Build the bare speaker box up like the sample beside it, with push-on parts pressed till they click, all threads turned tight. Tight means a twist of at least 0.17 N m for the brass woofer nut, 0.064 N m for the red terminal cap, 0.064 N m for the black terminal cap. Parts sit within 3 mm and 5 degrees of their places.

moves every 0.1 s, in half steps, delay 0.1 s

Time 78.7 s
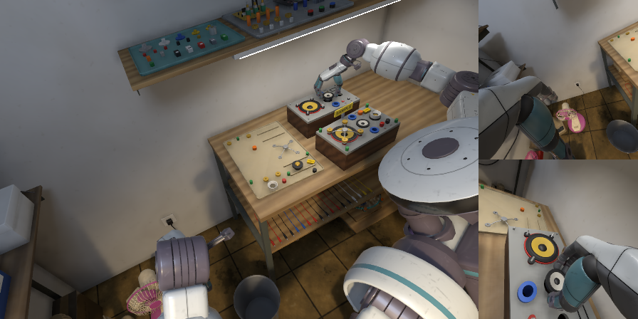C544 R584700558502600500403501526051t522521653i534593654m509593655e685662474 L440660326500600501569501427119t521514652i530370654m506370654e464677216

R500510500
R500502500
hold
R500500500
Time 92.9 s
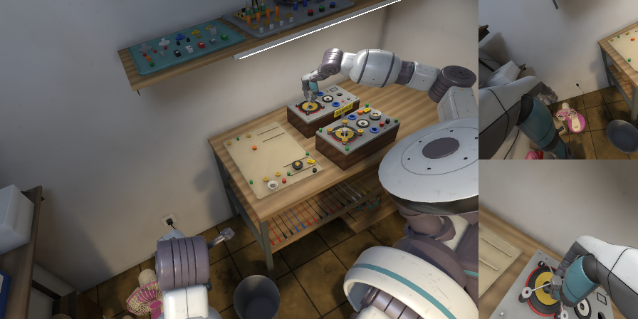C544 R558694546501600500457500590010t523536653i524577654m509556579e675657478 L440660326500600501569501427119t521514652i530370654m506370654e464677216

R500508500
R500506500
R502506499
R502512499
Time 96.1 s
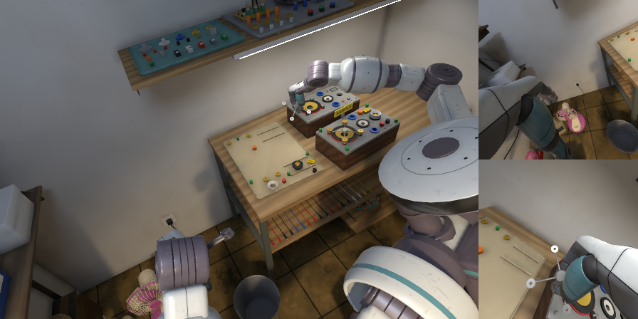C544 R538695524501600501457500590000t522545652i525567654m509556579e664654482 L440660326500600500569501427119t521514652i530370654m506370654e464677216

R435550433
R439558438498498501500e447510511
R445566444e453510509
R453574452
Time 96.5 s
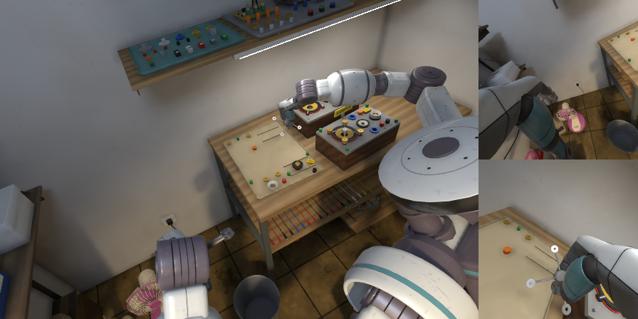C544 R524706511501600500456500590000t523545652i525567654m509556579e653657484 L440660326500600500569501427119t521514652i530370654m506370654e464677216

R465588461
R476580477
R489564488
R498538497e496510501
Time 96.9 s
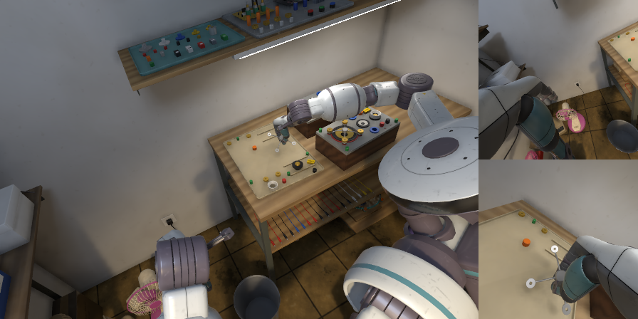C544 R518723503501600500456500590000t523545652i525567654m509556579e646662486 L440660326500600500569501427119t521514652i530370654m506370654e464677216

R500516500
hold
R500498500
hold
R500502500
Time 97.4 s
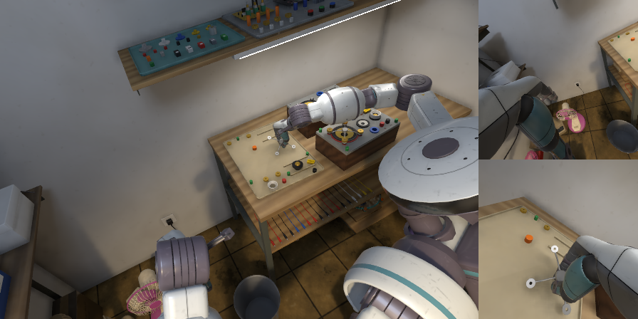C544 R517726503500600500456500590000t523545652i525567654m509556579e645664486 L440660326500600501569501427119t521514652i530370654m506370654e464677216

R500508500
R500510500
R500510500
R500506500t501503499i500497499
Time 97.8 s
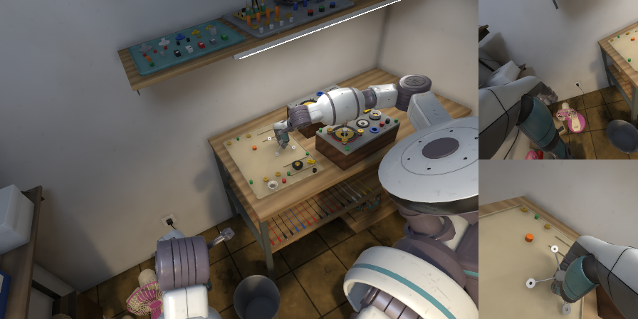C544 R517728503500600500456500590000t523545652i525567654m509556579e645664486 L440660326500600501569501427119t521514652i530370654m506370654e464677216

R500504500t500499500i500500501
Ri500501500
Rt500499500
Ri500501499
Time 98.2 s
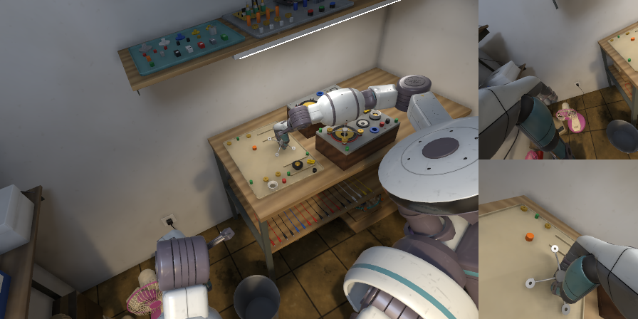C544 R517729503500600500456500590000t522543652i525568654m509556579e645665486 L440660326500600501569501427119t521514652i530370654m506370654e464677216

Rt500499500
Rt500498500i500502500
Rt500499500
Rt500497500i499503500
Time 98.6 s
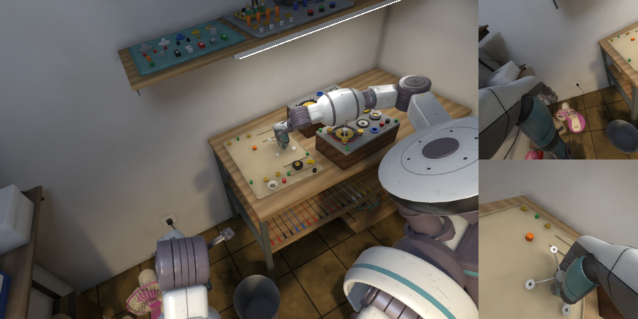C544 R517729503500600500456500590000t522542652i525570654m509556579e645665486 L440660326500600501569501427119t521514652i530370654m506370654e464677216

Rt500494501i499508501m500500502
Rt499494501i498508501m500499509
Rt499495501i499507501m500499507
Rm500497506
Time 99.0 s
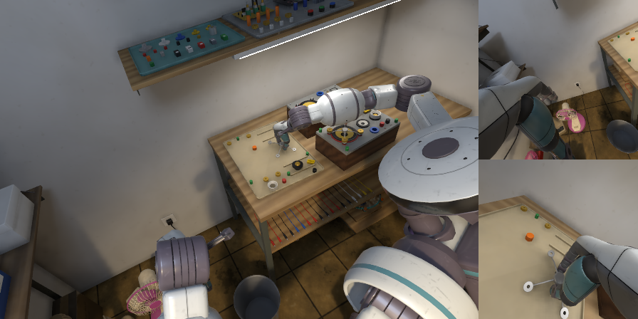C544 R517729503500600500456500590009t522536653i524578655m509555584e645665486 L440660326500600501569501427119t521514652i530370654m506370654e464677216

Rt500498500m500500506
Rt500497500i500503500m500500506
Rt500494500i499506500m500502505
Rt500495500m500501503
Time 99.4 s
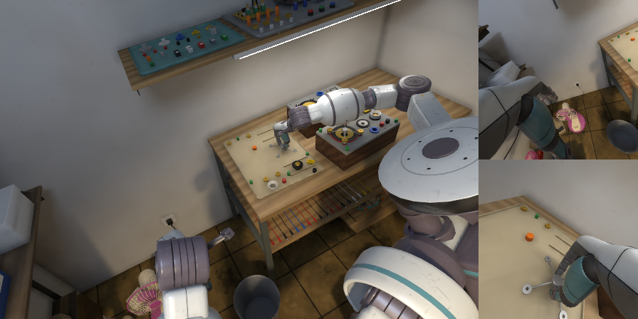C544 R517729503500600500456500590014t521533653i523581655m509554591e645665486 L440660326500600501569501427119t521514652i530370654m506370654e464677216

Rt500497500
hold
Rt500501500
R500498500
R500492500
R500492500
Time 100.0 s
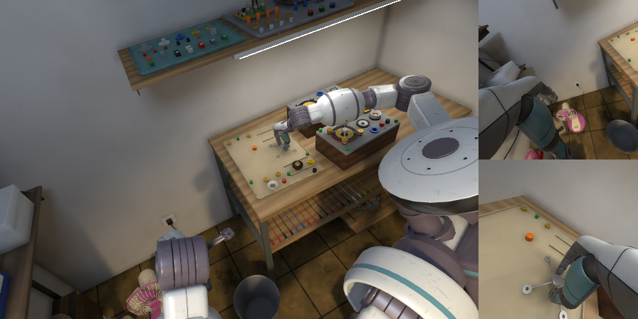C544 R517728503500600500456500590020t521530653i523586655m509555593e645665486 L440660326500600501569501427119t521514652i530370654m506370654e464677216

hold
hold
R500500500
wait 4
R500502500500514500500t500501500i500499500
R500502500500526500500t500502500i500497500
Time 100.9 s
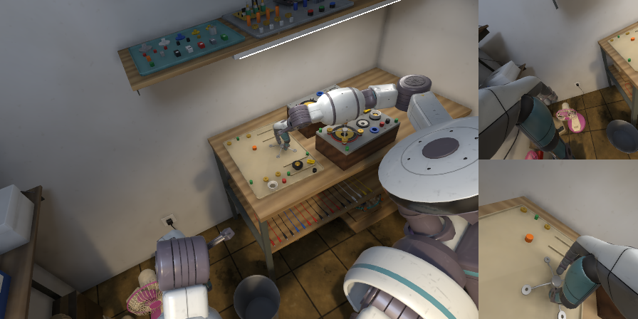C544 R517727503500600500456500590019t521530653i523586655m509555593e645665486 L440660326500600501569501427119t521514652i530370654m506370654e464677216

R499502498500520500500t500505500i501494500
Ri501494500
Rt500504500i501494500
Rt500504500i501494500
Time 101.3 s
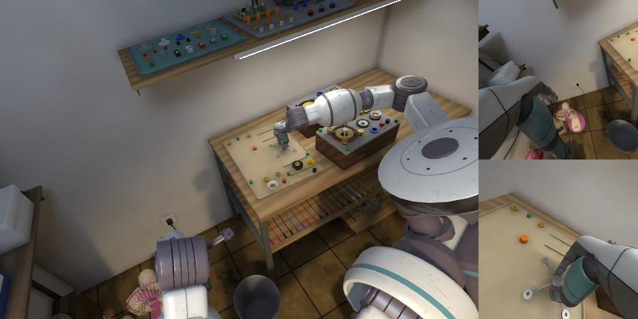C544 R517728503500600500468500595013t522534653i523581655m509555593e642665486 L440661326500600501569501427119t521514652i530370654m506370654e464677216

Rt500499500i500498500
Rt500504499i500495498m500500499
Rt501509498i501491497m500499496
Rt501513497i502489497
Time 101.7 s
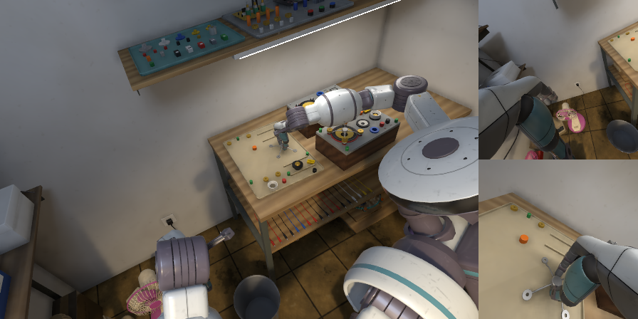C544 R517728503500600500468500595011t522535653i523578655m509555593e642665486 L440660326500600501569501427119t521514652i530370654m506370654e464677216

R500494500t501512497m500500496
R500488500t501512497i502488497m500500496
R500482500m500500496
R502478499m500500496e497484500
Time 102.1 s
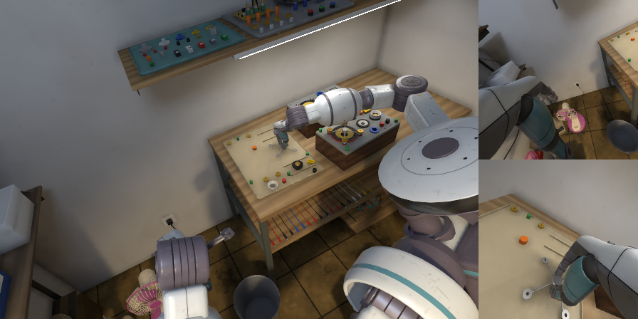C544 R517726503500600500468500595009t522537653i524578655m509554587e642665486 L440660326500600501569501427119t521514652i530370654m506370654e464677216

R500472500m500500496
R500470500
R500480500m500500496
hold
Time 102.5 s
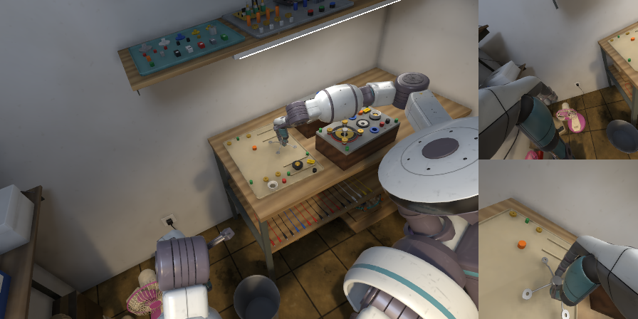C544 R517721503500600500468500595009t522536653i524577655m509554583e642662486 L440660326500600501569501427119t521514652i530370654m506370654e464677216

hold
Rm500501498
R500496500
R504474502
R507448507
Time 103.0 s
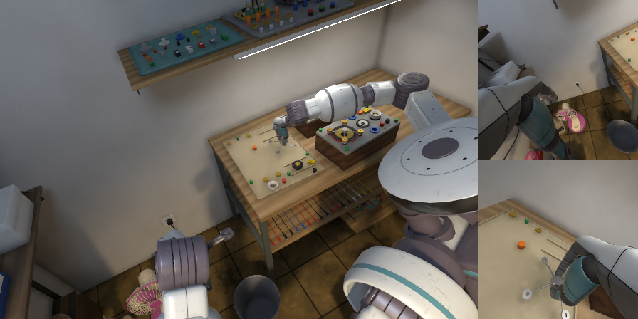C544 R517720503500600500468500595009t522536653i524577655m509555579e642662486 L440660326500600501569501427119t521514652i530370654m506370654e464677216

R520426520e519470496
R533416533500498500500e530466493
R545418546500496500500e546474492
R555428556500496500500e552480490
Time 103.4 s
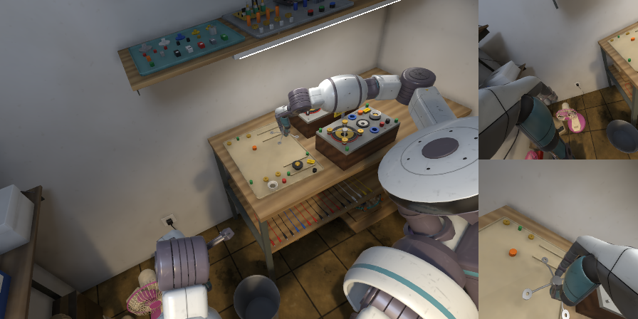C544 R521706507500600500467500594010t522536653i524577655m509555579e647656485 L440660326500600501569501427119t521514652i530370654m506370654e464677216

R561440565500494500500e558484488
R566450568500494500500
R570458573500494500500
R570466573500494500500
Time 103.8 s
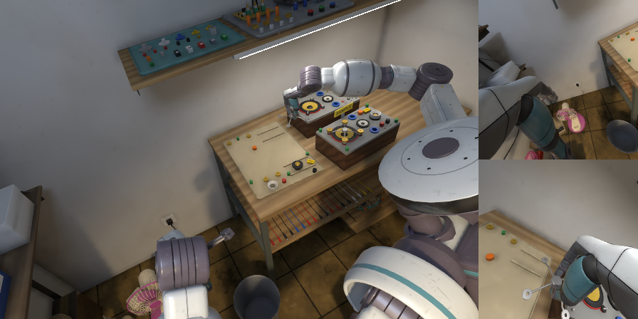C544 R534693520500600500463500593010t522536653i524577655m509555579e658653483 L440661326500600501569501427119t521514652i530370654m506370654e464678216

R574474575501494502500e554500486
R574484575501494502500e552502483
R572498574501494502500e547506486
R566514568
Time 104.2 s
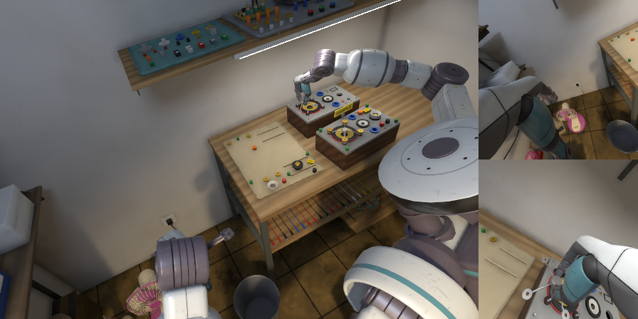C544 R549687536499600500459500591010t522536653i524577655m509555579e670654480 L440660326500600501569501427119t521514652i530370654m506370654e464677216

R544530547500498500500
R518536522
R502526503
hold
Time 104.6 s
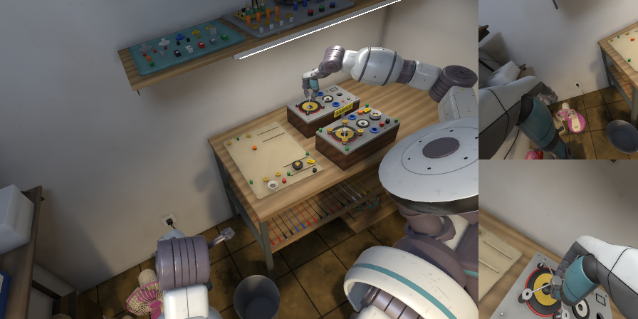C544 R559692547499600499457500590010t522536653i524577655m509555579e676657478 L440660326500600501569501427119t521514652i530370654m506370654e464677216

hold
hold
R500504500502500499500
R500508500
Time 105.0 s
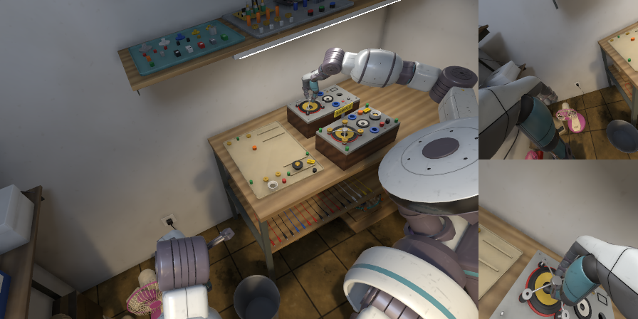C544 R559693546499600500457500590010t522536653i524577655m509555579e676657478 L440660325500600501569501427119t521514652i530370654m506370654e464677216

R500508500
R500506500
R500506500
R500506500
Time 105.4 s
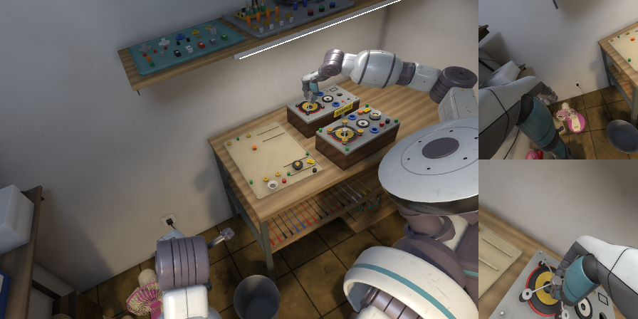C544 R559695546500600501457499590010t522536653i524577655m509555579e676658478 L440660326500600501569501427119t521514652i530370654m506370654e464677216

R500504500
R500504500
R500504500
R500504500
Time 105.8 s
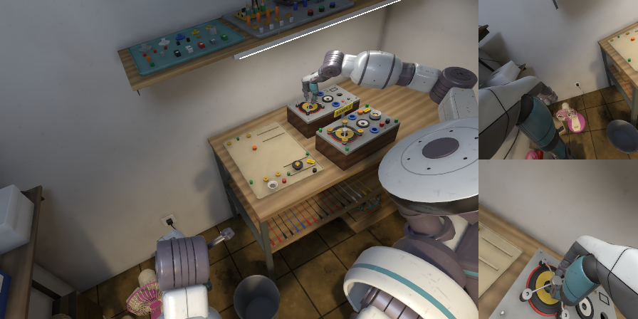C544 R559696546500600501457499590010t522536653i524577655m509555579e676658478 L440660326500600501569501427119t521514652i530370654m506370654e464677216

hold
hold
hold
R500506500
R500510500
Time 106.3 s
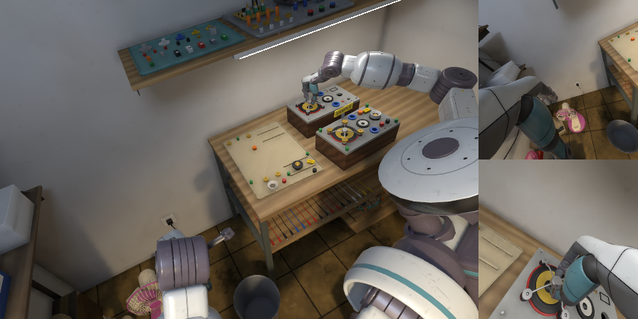C544 R559696546500600501457499590010t522536653i524577655m509555579e676658478 L440660326500600501569501427119t521514652i530370654m506370654e464677216

R500514500
R500512500
R500508500
hold
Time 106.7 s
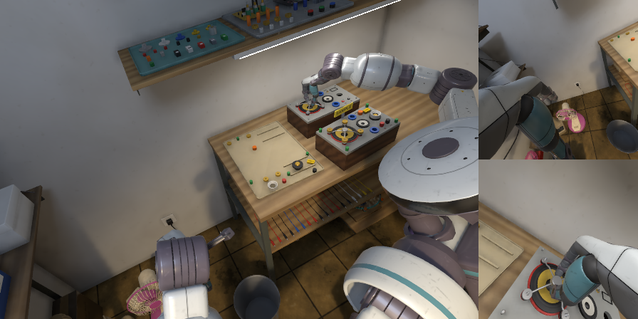C544 R559699546500600501457499590010t522536653i524577655m509555579e676659478 L440660326500600501569501427119t521514652i530370654m506370654e464677216

hold
Rt502509498i501491498
Rt500503499i500497499
Rt500499500i500501500
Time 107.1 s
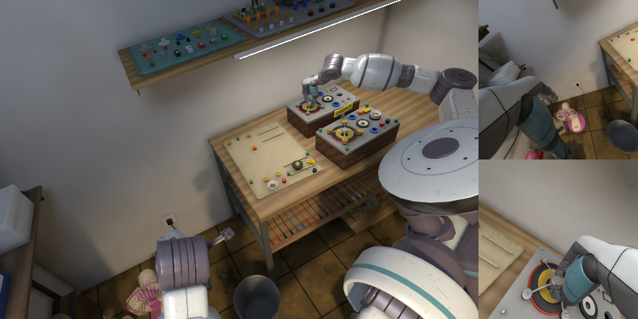C544 R559699546500600501457499590010t522536653i524578655m509555579e676659478 L440660326500600501569501427119t521514652i530370654m506370654e464677216

hold
Rt500499500i500501500
Rt500499500
Rt500497500i500503500
Rt500495500i499507500m500499504
Ri499505500m500499508
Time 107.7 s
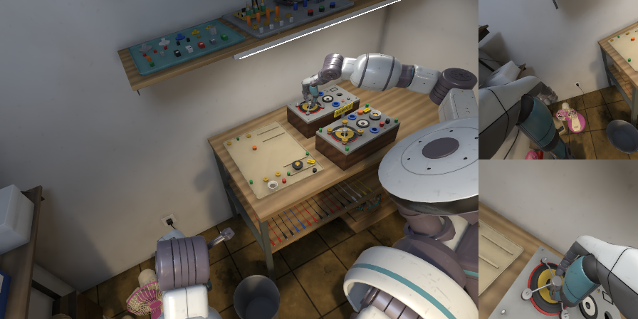C544 R559699546500600501457499590014t522534653i524580655m509555579e676659478 L440660326500600501569501427119t521514652i530370654m506370654e464677216

Rt500498500m500498509
Rt500501500m500500508
Rt500501500m500500506
R500498500m500500503
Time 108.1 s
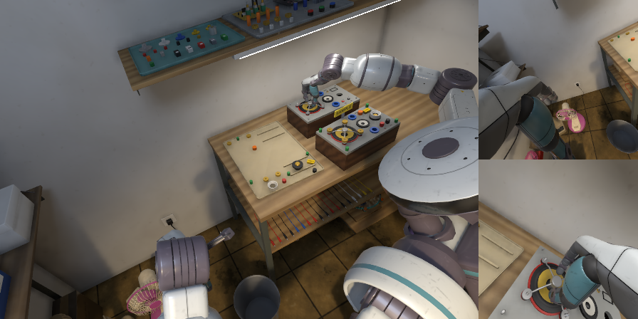C544 R559699546500600501457499590019t522530653i523585655m509553588e676659478 L440660326500600501569501427119t521514652i530370654m506370654e464677216

R500492500m500501503
R500482500
R500470500
R498462497e496484501
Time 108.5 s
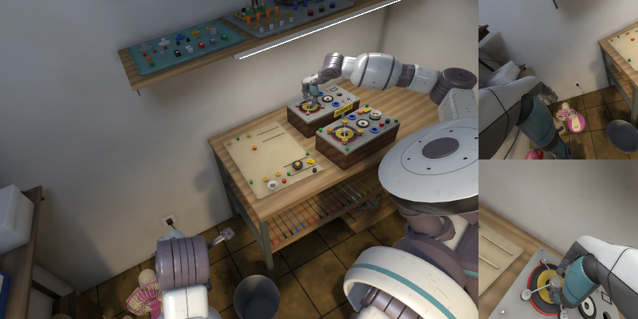C544 R559697546500600501457499590019t522531653i523585655m509554592e676659478 L440660326500600501569501427119t521514652i530370654m506370654e464677216

R488468479500496500500e496484501
R475480459500492500500e494490502
R462496436500488500500e492498503
R452502419500484500500e492498503
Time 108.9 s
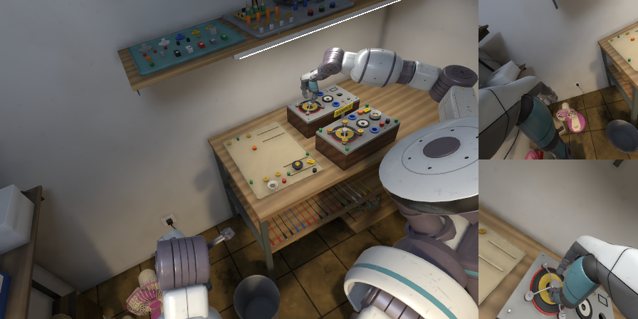C544 R556691542499600501455499589019t522531653i523585655m509555593e675656478 L440661326500600501569501427119t521514652i530370654m506370654e464677216

R448508410500484500500e486498505
R446510408499484498500e479498508
R445514409499484498500e479496508
R446516411498484501500
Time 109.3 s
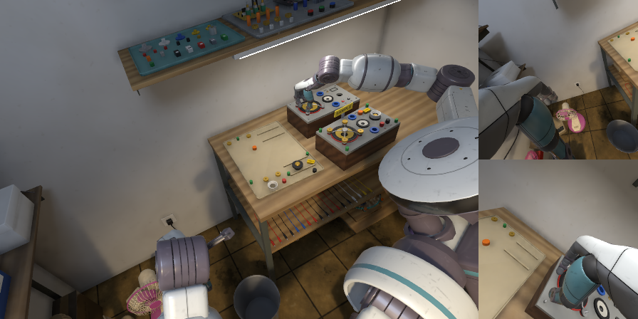C544 R546692524500600501445499583019t522531653i523585655m509555593e673656479 L440660326500600501569501427119t521514652i530370654m506370654e464677216

R446516411498484501500
R446520411497482500500
R446520411497484500500e464496511
R446524411498484501500
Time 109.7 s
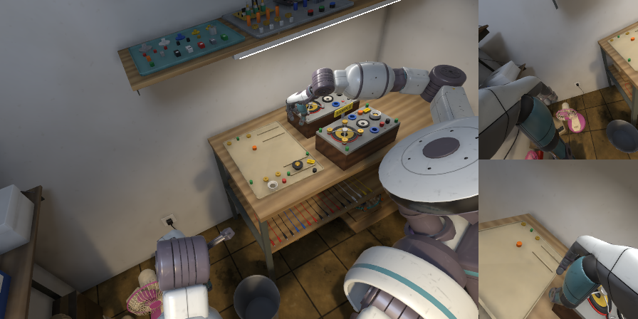C544 R534696505500600501435499576019t522531653i523585655m509555593e667656481 L440660326500600500569501427119t521514652i530370654m506370654e464677216

R447524412500484500500
R447526412499484498500
R448530414497484500500e449502512
R448534414498484501500e448502510
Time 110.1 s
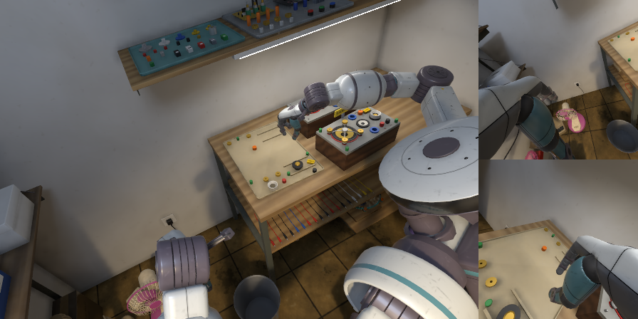C544 R523701486500600500427500568019t522531653i523585655m509555593e657656484 L440660326500600500569501427119t521514652i530370654m506370654e464677216

R449538416500484500500e445504510
R451542417500484500500e440510509
R456556428498486501500e446518507
R464566440498490501500
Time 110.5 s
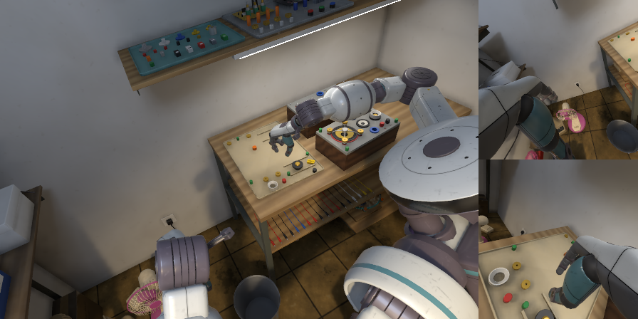C544 R512709468500600500419500559019t522531653i523585655m509555593e645657486 L440660325499600500569501427119t521514652i530370654m506370654e464677216

R478558466498494501500
R493548487
R500528500
hold
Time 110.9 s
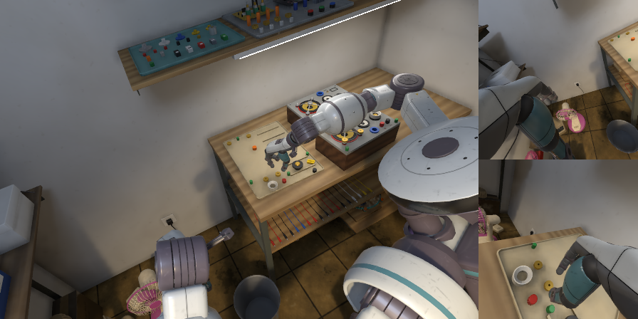C544 R507721459500600500416501555019t522531653i523585655m509555593e638663486 L440661326500600501569501427119t521514652i530370654m506370654e464677216

hold
hold
R499514498
R498530497
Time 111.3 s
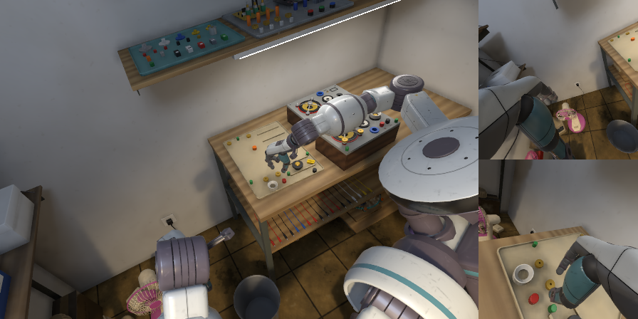C544 R507722459500600500416500555019t522531653i523585655m509555593e638664486 L440660326500600501569501427119t521514652i530370654m506370654e464677216

R499532498
R500524500
R500516500e497500500
R500512500
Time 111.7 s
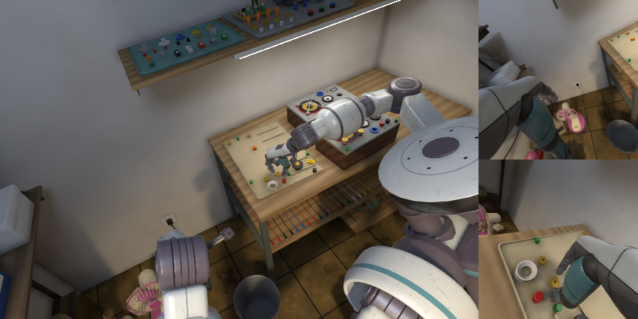C544 R507728459500600499416500555019t522531653i523585655m509555593e638667486 L440660326500600501569501427119t521514652i530370654m506370654e464677216

hold
hold
Rt500502500i500496500
Rt500505500i501493500
hold
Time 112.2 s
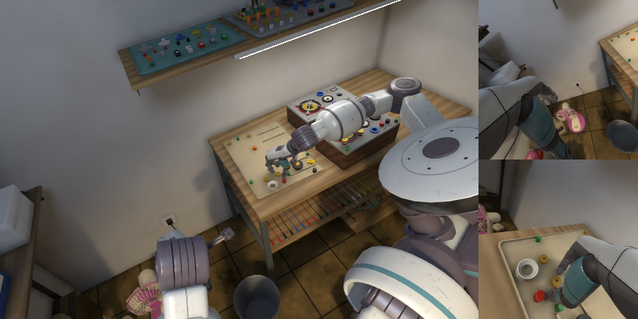C544 R507729459500600500416500555018t522531653i523585655m509555593e638666486 L440660326500600501569501427119t521514652i530370654m506370654e464677216

Rt500504500i501493499
Rt500504500i501493500
hold
Rt500501499i500498499
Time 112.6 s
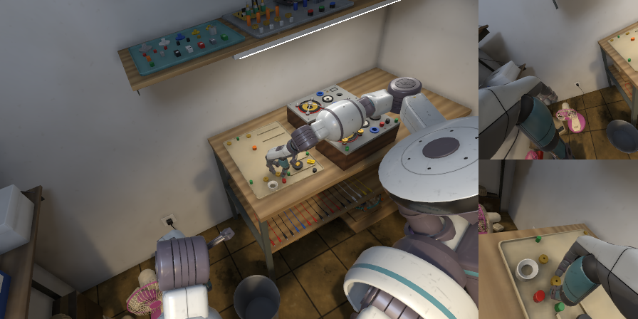C544 R507729459500600500416500555010t522536653i524577655m509555593e638666486 L440660326500600501569501427119t521514652i530370654m506370654e464677216

Rt500505499i501495498m500500497
Rt500507498i501494497m500499496
R500496500
R500490500t500507498i501493498m500500496
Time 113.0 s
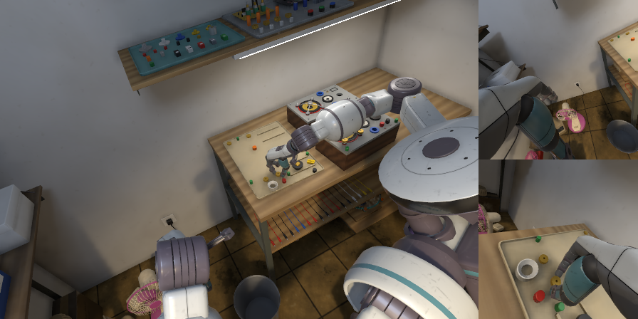C544 R507729459500600500416500555009t522536653i524576655m509555591e638666486 L440660326500600501569501427119t521514652i530370654m506370654e464677216

R500480500m500500496
R500476500m500500496
R500470500t500506499m500500496
R500470500
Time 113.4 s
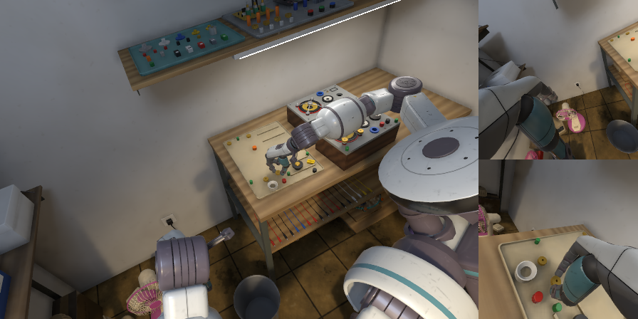C544 R507726459500600499416500555008t522537653i524576655m509554586e638665486 L440660326500600501569501427119t521514652i530370654m506370654e464677216

R500480500m500500496
hold
Rm500500496
hold
